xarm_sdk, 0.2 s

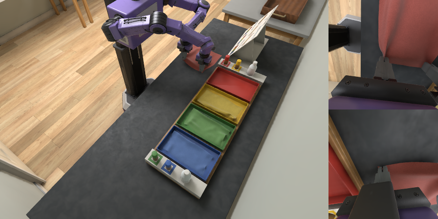R 522 78 820, 0 0 -100, -100 -2 0, 2. L 370 81 849, 0 0 -100, 100 2 0, 2. Base. Camera 935 -860 1800, -35 43 -83, 80 60 -3
right.set_servo_cartesian([522.0, 78.2, 820.4, 179.9, -0.1, -88.6])
right.set_gripper_position(18)
left.set_servo_cartesian([370.1, 81.4, 848.8, -179.8, -0.1, 91.2])
left.set_gripper_position(18)
base.move(0.0, 0.0, 0.0)

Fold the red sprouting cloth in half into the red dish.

right.set_servo_cartesian([522.0, 74.0, 845.6, 179.9, -0.1, -88.6])
right.set_gripper_position(0)
left.set_servo_cartesian([370.1, 70.0, 867.9, -179.8, -0.1, 91.2])
left.set_gripper_position(0)
